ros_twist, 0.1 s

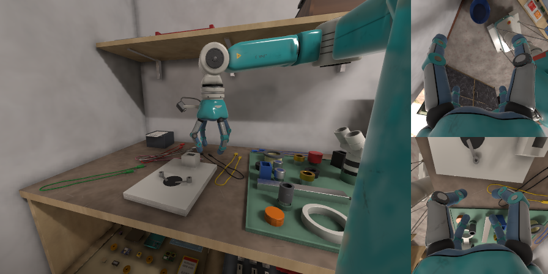R 389 -384 141, 1 -2 -100, -31 -95 1, 60, tips 0 -37 123, 37 0 124, 0 36 123, -37 0 123. L 373 303 397, -5 0 -100, 28 -96 -2, 126, tips 0 73 123, 73 0 123, 0 -73 123, -73 0 123. Base. Head -49 14. Camera 138 -70 269, 64 -73 -25, -75 -66 0

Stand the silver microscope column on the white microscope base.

right_twist: {linear: {x: -0.151, y: -0.109, z: 0.085}, angular: {x: -0.05, y: -0.02, z: -1.07}}
right_gripper: {position: 0.060}
right_thumb: {thumb_x: 0.000, thumb_y: 0.000, thumb_z: 0.000}
right_index: {index_x: 0.000, index_y: 0.000, index_z: 0.000}
right_middle: {middle_x: 0.000, middle_y: 0.000, middle_z: 0.000}
right_ring: {ring_x: 0.000, ring_y: 0.000, ring_z: 0.000}
left_twist: {linear: {x: 0.000, y: 0.000, z: 0.000}, angular: {x: 0.00, y: 0.00, z: 0.00}}
left_gripper: {position: 0.126}
left_thumb: {thumb_x: 0.000, thumb_y: 0.000, thumb_z: 0.000}
left_index: {index_x: 0.000, index_y: 0.000, index_z: 0.000}
left_middle: {middle_x: 0.000, middle_y: 0.000, middle_z: 0.000}
left_ring: {ring_x: 0.000, ring_y: 0.000, ring_z: 0.000}
cmd_vel: {linear: {x: 0.000, y: 0.000}, angular: {z: 0.00}}
head: {pan: 0.00, tilt: 0.00}
